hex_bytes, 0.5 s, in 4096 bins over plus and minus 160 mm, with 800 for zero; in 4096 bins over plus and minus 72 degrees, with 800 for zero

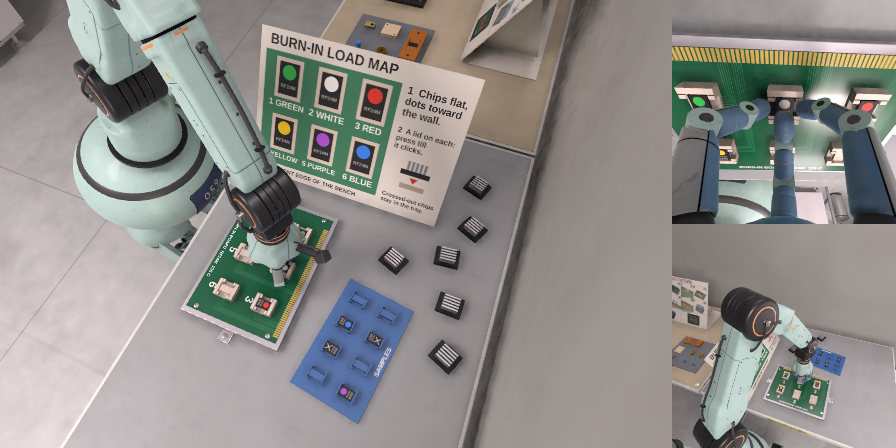R -140 754 322, -9 100 3, -77 -5 -64, 20, tips 0 -24 146, 19 11 147, 8 -4 131. Camera 790, -3 88 47, 100 4 0

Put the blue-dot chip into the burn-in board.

8C07E571980680E81DD6A800800800816808800800800800
